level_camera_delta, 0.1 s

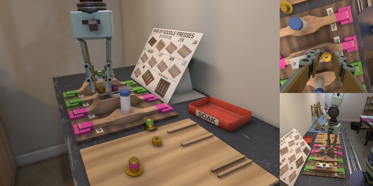R -146 229 664, 0 100 0, -100 0 -4, 35. Camera 329, -1 37 93, 100 3 0

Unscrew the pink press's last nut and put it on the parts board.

R500500500500500500482
